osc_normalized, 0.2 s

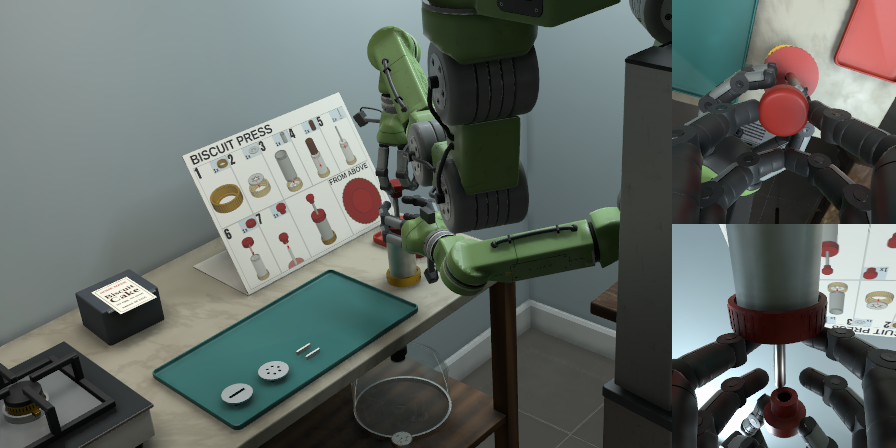R 531 -23 151, 97 -24 0, 24 97 0, 24, tips 18 -21 147, 18 19 146, -18 19 146, -18 -20 147. L 517 -32 211, 0 0 -100, 37 -93 0, 27, tips 19 21 146, 18 -22 147, -18 -5 141, -18 5 141. Base. Camera -708 996 947, 73 -51 -45, -61 -78 -10

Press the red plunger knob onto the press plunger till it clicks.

[-0.003, 0.002, -0.001, 0.000, 0.000, 0.000, 0.47, 0.000, -0.002, -0.001, 0.000, 0.015, 0.001, 0.000, 0.000, 0.000, 0.000, 0.000, 0.000, 0.000, 0.000, 0.000, 0.000, 0.000, 0.000, 0.81, 0.000, 0.000, 0.000, 0.000, 0.000, 0.000, 0.000, 0.000, 0.000, 0.000, 0.000, 0.000, 0.000, 0.000, 0.000]
